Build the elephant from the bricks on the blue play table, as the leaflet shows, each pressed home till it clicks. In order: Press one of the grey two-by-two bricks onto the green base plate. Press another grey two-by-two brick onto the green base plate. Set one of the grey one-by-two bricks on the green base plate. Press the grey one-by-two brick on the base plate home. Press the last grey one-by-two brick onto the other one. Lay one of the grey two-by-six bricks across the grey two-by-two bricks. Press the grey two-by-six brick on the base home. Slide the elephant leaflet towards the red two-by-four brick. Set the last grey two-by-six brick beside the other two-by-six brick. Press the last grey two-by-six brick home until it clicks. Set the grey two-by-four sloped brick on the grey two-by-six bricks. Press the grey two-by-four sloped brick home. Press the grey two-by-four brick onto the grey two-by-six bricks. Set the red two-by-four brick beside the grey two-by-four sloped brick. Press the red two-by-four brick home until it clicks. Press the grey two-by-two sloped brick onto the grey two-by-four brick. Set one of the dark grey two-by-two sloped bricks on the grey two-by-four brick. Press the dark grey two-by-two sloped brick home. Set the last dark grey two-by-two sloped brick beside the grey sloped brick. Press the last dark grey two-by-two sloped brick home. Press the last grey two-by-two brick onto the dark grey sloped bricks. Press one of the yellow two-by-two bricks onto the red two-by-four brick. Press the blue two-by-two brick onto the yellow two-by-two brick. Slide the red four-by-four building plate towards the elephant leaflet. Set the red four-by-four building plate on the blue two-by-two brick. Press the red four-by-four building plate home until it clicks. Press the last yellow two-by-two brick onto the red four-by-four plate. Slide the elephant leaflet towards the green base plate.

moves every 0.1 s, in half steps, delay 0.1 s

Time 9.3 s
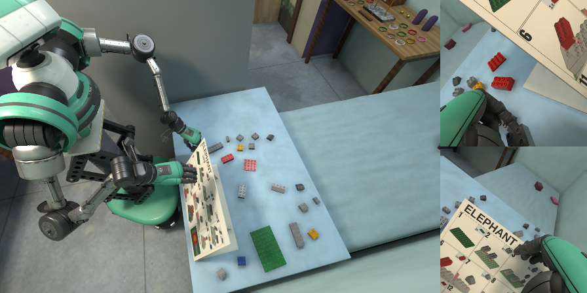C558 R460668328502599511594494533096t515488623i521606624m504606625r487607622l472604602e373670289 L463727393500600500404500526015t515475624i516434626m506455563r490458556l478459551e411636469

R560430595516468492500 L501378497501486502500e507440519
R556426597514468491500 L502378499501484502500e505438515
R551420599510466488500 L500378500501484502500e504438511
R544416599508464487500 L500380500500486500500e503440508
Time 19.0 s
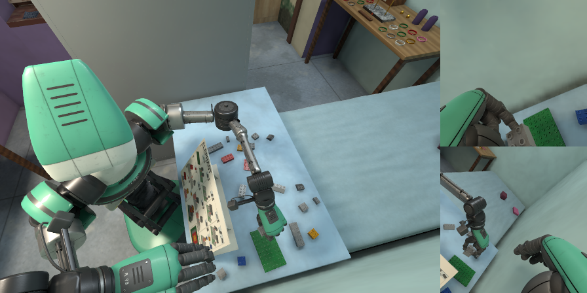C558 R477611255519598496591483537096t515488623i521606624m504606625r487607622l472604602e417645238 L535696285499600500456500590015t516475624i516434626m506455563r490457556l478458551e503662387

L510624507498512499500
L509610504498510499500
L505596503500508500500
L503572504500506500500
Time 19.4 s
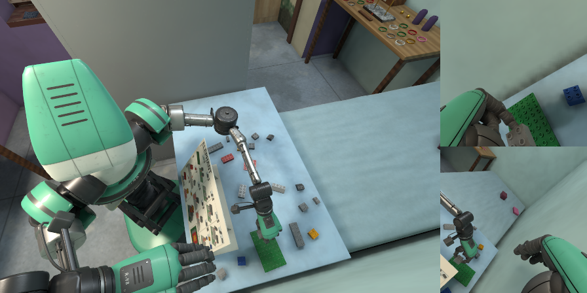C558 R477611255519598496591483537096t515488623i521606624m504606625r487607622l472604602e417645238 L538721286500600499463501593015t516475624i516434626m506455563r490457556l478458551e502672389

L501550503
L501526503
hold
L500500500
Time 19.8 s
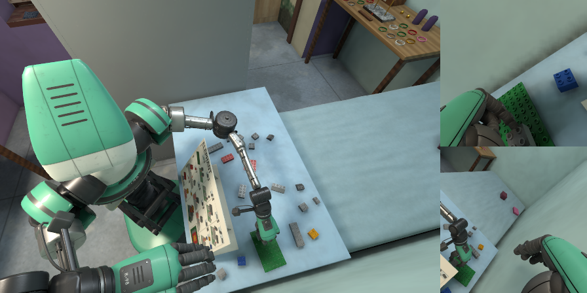C558 R477611255519598496591483537096t515488623i521606624m504606625r487607622l472604602e417645238 L538732287500600499466501594015t516475624i516434626m506455563r490457556l478458551e501677388

hold
L500500500
L499506497500502500500
L500514496
L498516495499502497500
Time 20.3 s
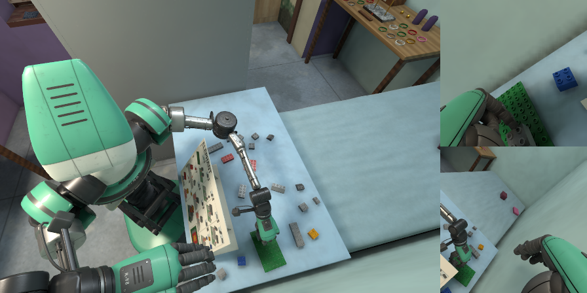C558 R477611255519598496591483537096t515488623i521606624m504606625r487607622l472604602e417645238 L538734287500600499466501594015t516475624i516434626m506455563r490457556l478458551e501678388

L498516495499502497500
L499512497
L500508500500502500500
L500506500
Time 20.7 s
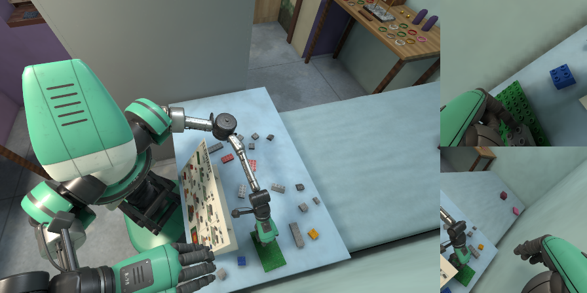C558 R477611255519598496591483537096t515488623i521606624m504606625r487607622l472604602e417645238 L538737286501600499467501595015t516475624i516434626m506455563r490457556l478458551e501679387

L500506500
L500506500
L499504502
hold
R500500500
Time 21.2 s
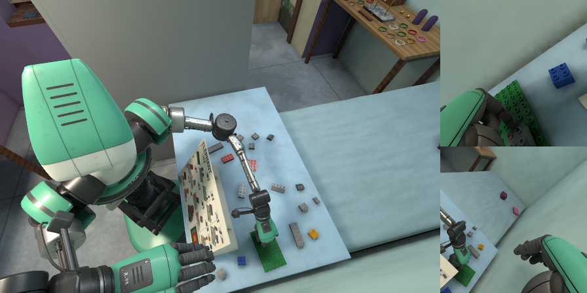C558 R477611255519598496591483537096t515488623i521606624m504606625r487607622l472604602e417645238 L538737286501600499468502595015t516475624i516434626m506455563r490457556l478458551e501680387

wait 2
L500500500
L500496500
L500496500498500499500e503492504
L499498502
L498502504497500501500
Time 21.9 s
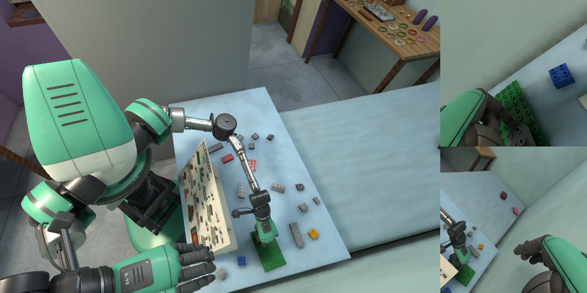C558 R477611255519598496591483537096t515488623i521606624m504606625r487607622l472604602e417645238 L538737285501600498468502595015t516475624i516434626m506455563r490457556l478458551e501679387

L499502502
L500504500t502478493i503523491
L500506500
hold
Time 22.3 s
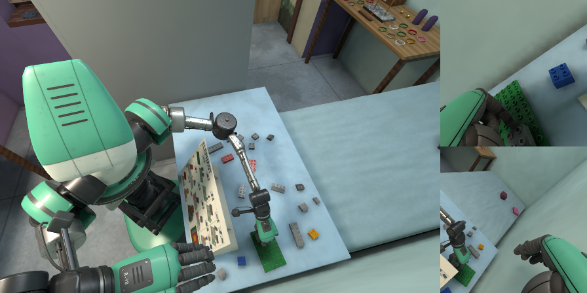C558 R477611255519598496591483537096t515488623i521606624m504606625r487607622l472604602e417645238 L538738286501600497468503595015t517475624i516434626m506455563r490457556l478458551e501679388

hold
L500510500502500501500
L499516497504500500500
L499518497
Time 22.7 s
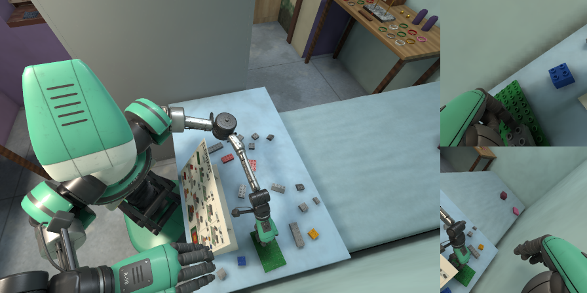C558 R477611255519598496591483538096t515488623i521606624m504606625r487607622l472604602e417645238 L538738286501600497468503595015t516476624i516435625m506455563r490457556l478458551e501679387

L500520500t501477494i502521493
hold
L499516502
hold
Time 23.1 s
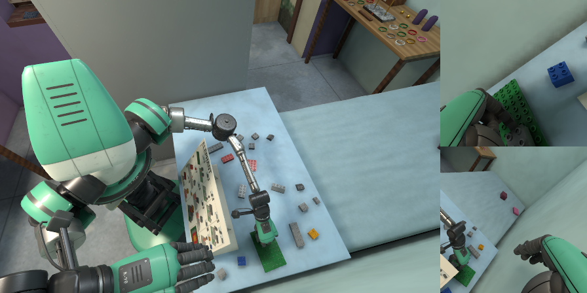C558 R477611255519598496591483538096t515488623i521606624m504606625r487607622l472604602e417645238 L538739285501600499468502595015t516476624i515436625m506455563r490457556l478458551e501679386

hold
L500510500
L500504500500500500500
L500502500
L499500502
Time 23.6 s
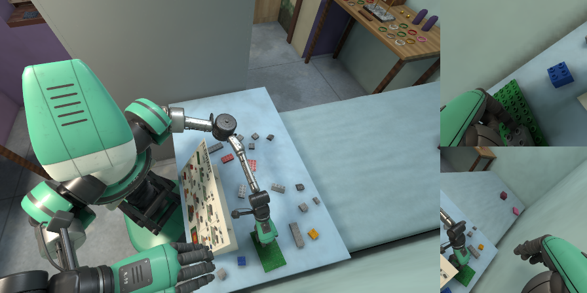C558 R477611255519598496591483537096t515488623i521606624m504606625r487607622l472604602e417645238 L538739285501600499468501595015t516476624i515436625m506455563r490457556l478458551e501679386

L498500514500498500500
L496500531500494500500
L496500551500490500500
L494500564500488500500
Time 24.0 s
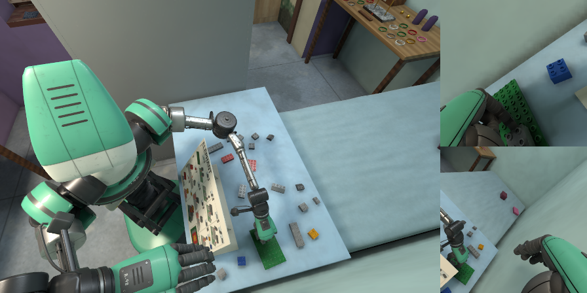C558 R477611254519598496591483537096t515488623i521606624m504606625r487607622l472604602e417645238 L538738289501600499465502594015t516475624i515435625m506455563r490457556l478458551e501679390

L493500567500486500500
L493500567499486502500
L493500567499486502500
L493500567500486500500
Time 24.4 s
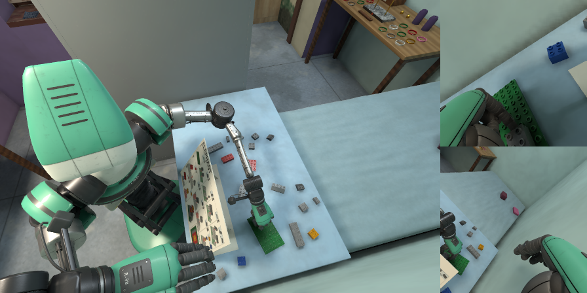C558 R477611255519598496591483537096t515488623i521606624m504606625r487607622l472604602e417645238 L536738303501600498456502590015t516475624i515435625m506455563r490457556l478458551e499678403

L494500564500488500500
L495500557502490501500e484482548
L494500546502492501500
L495500533500494500500
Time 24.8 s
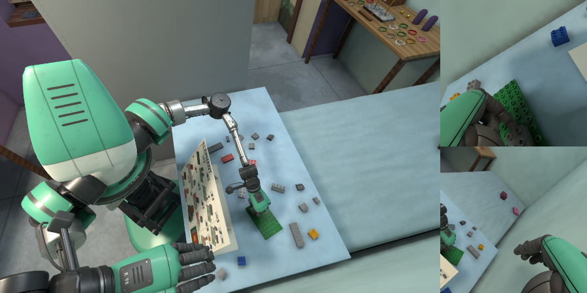C558 R477611255519598496591483537096t515488623i521606624m504606625r487607622l472604602e417645238 L535738316501600499449502586015t516475624i515435625m506455563r490457556l478458551e495675415

L498502519500496500500
hold
hold
hold
E507499
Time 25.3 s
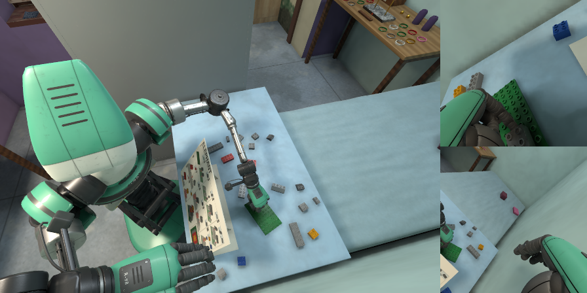C558 R477611255519598496591483537096t515488623i521606624m504606625r487607622l472604602e417645238 L535738319501600499447502585015t516475624i515435625m506455563r490457556l478458551e494674418

E526494
E555488
E589480
E619473
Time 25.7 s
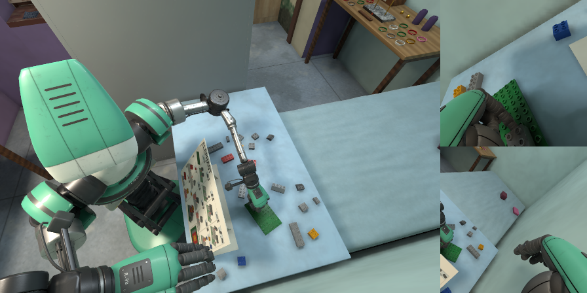C558 R477611255519598496591483537096t515488623i521606624m504606625r487607622l472604602e417645238 L535738319501600499447502585015t516475624i515435625m506455563r490457556l478458551e494674418

Lt501477493i504522492 E643468
E657465
E661464
E654465
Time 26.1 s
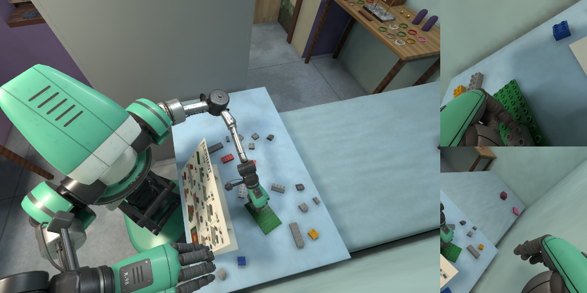C558 R477611255519598496591483537096t515488623i521606624m504606625r487607622l472604602e417645238 L535738319501600499447502585015t515475624i515435625m506455563r490457556l478458551e494674418

E636469
E610475
E576483
hold
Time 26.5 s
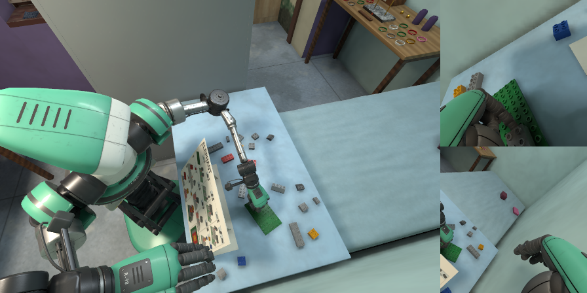C558 R477611255519598496591483537096t515488623i521606624m504606625r487607622l472604602e417645238 L535738319501600499447502585015t515475624i515435625m506455563r490457556l478458551e494674418

hold
hold
hold
hold
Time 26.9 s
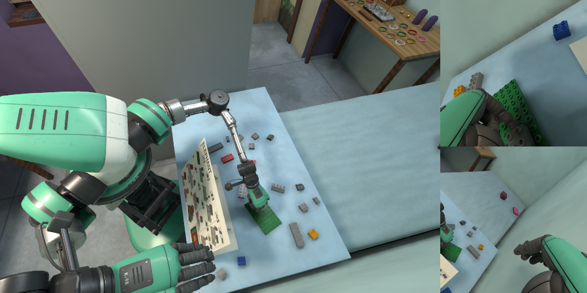C558 R477611255519598496591483537096t515488623i521606624m504606625r487607622l472604602e417645238 L535738319501600499447502585015t516475624i515435625m506455563r490457556l478458551e494674418

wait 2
Lt500487497i502513496
Lt500499500i500501500
Lt500501500i500499500
Lt500501500i500499500
Lt500502500i500498500
Lt500502500i500498500
Lt500508500i500490500m500501504r500501502l500501501
Lt500512500i500486500m500501506r500502506l501502505
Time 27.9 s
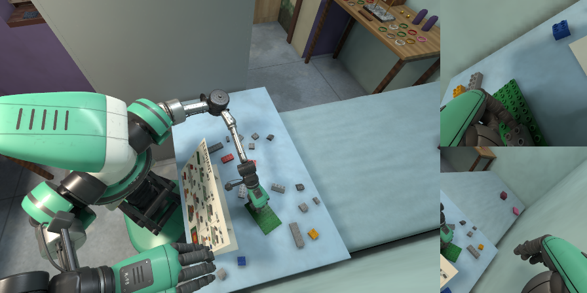C558 R477611255519598496591483537096t515488623i521606624m504606625r487607622l472604602e417645238 L535739319501600499447502585020t515478624i515432626m506455563r490457556l478458551e494674418

Lt500512500i500486500m500500507r500501505l500501503
Lt500507500m500500506r500501503l501502506
Lm500500505r500500502
Lm500500504r500500502
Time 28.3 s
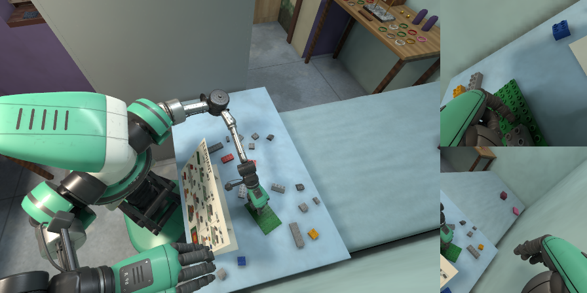C558 R477611255519598496591483537096t515488623i521606624m504606625r487607622l472604602e417645238 L535739319501600499447502585039t515490624i515417626m506456570r490459561l478460555e494674418

Lr500500502
Lr500500502l500500502
Lr500500502
Lr500500502
L500490500
L500470502r500501501
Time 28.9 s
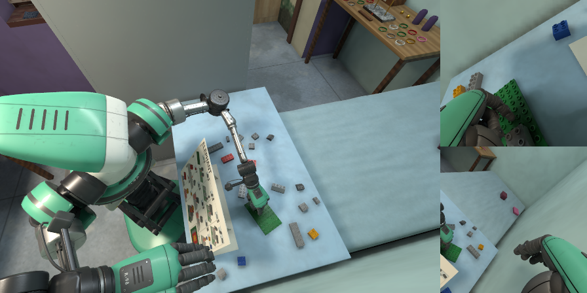C558 R477611255519598496591483537096t515488623i521606624m504606625r487607622l472604602e417645238 L535739319501600499447502585040t515491624i515416626m506456574r490459564l478461560e494674418

L497456520500498500500
L493458556500496500500
L489470592500492502500
L486484614500490502500
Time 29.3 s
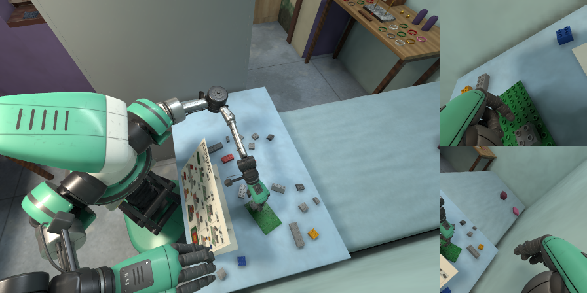C558 R477611254519598497591483537096t515488623i521606624m504606625r487607622l472604602e417645238 L534732324502600499446502584040t515491624i515416626m506456574r490460566l478461560e491671423

L484494622501490502500
L482500623502488500500
L483500623502488500500
L483500625500488502500
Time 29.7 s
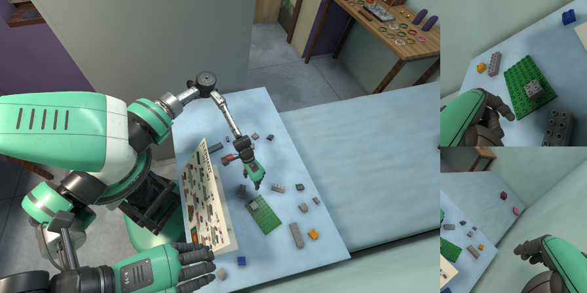C558 R477611255519598496591483538096t515488623i521606624m504606625r487607622l472604602e417645238 L532730345501600499441502581040t515491624i515416626m506456574r490460566l478461560e478664440

L483500625500490502500
L483500623501490502500e412462541
L483500623501488502500
L483500623500488502500
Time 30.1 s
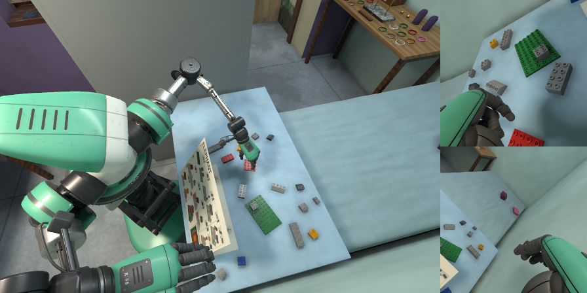C558 R477611255519598496591483538096t515488623i521606624m504606625r487607622l472604602e417645238 L529730374501600499434501575040t515491624i515416626m506456574r490460566l478461560e460655451

L483502625502488500500
L485500624502490500500
L485502616502490500500e434498509
L487504600500492502500
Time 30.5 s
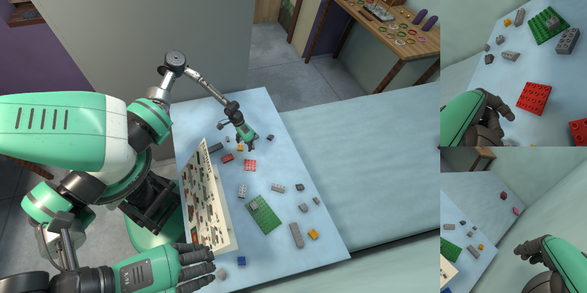C558 R477611255519598496591483537096t515488623i521606624m504606625r487607622l472604602e417645238 L527730396501600500428501570040t515491624i515416626m506456574r490460566l478461560e444649456

L490508578500494502500
L494514554502496500500
L497516530
L497510512
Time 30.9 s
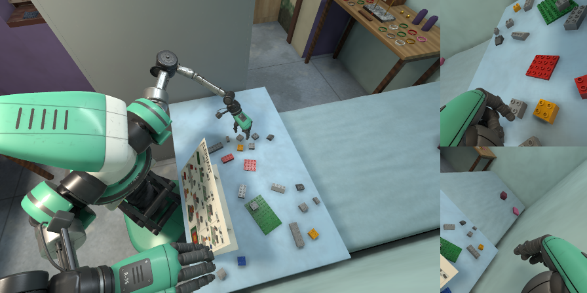C558 R477611255519598496591483537096t515488623i521606624m504606625r487607622l472604602e417645238 L525732416500600500424500565040t515491624i515416626m506456574r490460566l478461560e435651457

hold
hold
hold
L497514497500498500500t500495500i500504500
L493526496500496500500t500490500i500510500
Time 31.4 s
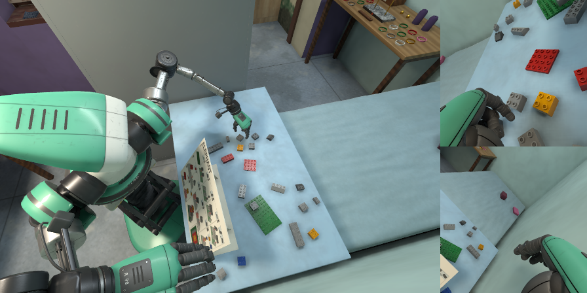C558 R477611255519598496591483537096t515488623i521606624m504606625r487607622l472604602e417645238 L525733417500600500424500565040t515491624i515416626m506456574r490460566l478461560e435651457

L492532498t500489500i500511500
L496526499t500490500i500512500
L498518500t500491500i500512500
L500510500t500491500i500507500
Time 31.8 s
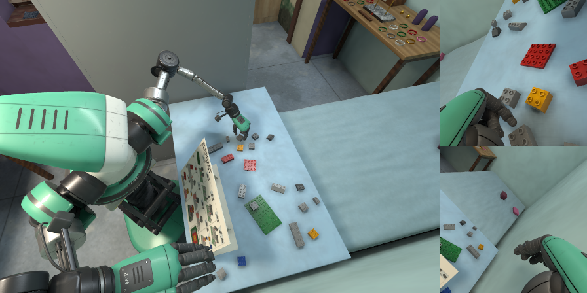C558 R477611255519598496591483537096t515488623i521606624m504606625r487607622l472604602e417645238 L524738417500600500423500564026t515482625i515425626m506456574r490460566l478461560e436651457

L500504500t500498500i500503499
Lt500493498i501510497m500500499r500500499l501500499
Lt501485495i503518494m500500497r500500497l501500497
Lt502479493i504523492
